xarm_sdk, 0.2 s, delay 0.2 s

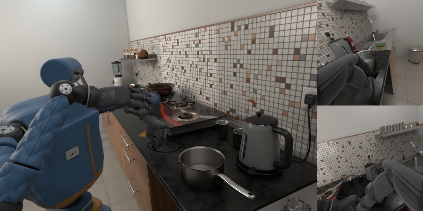R 489 -47 351, 4 83 -56, 97 10 21, 96, tips 17 -13 122, 29 106 124, 6 107 125, -18 107 121. L 498 85 121, 9 -38 -92, -99 9 -13, 0, tips 16 -41 122, 24 -52 124, 6 -50 122, -13 -47 121. Camera 839 -631 525, -38 88 -28, 92 38 -8
right.set_servo_cartesian([488.9, -46.5, 351.5, 159.5, -53.6, 112.4])
right.set_gripper_position(850)
right.move_thumb(16.8, -12.7, 121.9)
right.move_index(29.1, 105.9, 123.5)
right.move_middle(5.6, 107.0, 124.6)
right.move_ring(-18.0, 106.8, 121.1)
left.set_servo_cartesian([497.6, 85.4, 121.1, -171.7, -21.2, -98.1])
left.set_gripper_position(0)
left.move_thumb(16.1, -40.9, 122.0)
left.move_index(24.0, -52.2, 124.0)
left.move_middle(5.6, -49.7, 122.3)
left.move_ring(-12.5, -46.6, 121.1)

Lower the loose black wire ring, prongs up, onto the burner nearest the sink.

right.set_servo_cartesian([488.8, -46.9, 351.5, 159.4, -53.6, 112.5])
left.set_servo_cartesian([497.9, 148.6, 179.2, -168.9, -20.0, -97.9])
left.move_thumb(21.9, -68.9, 108.0)
left.move_index(22.2, -33.6, 114.7)
left.move_middle(5.6, -45.6, 121.3)
left.move_ring(-12.2, -42.3, 118.6)
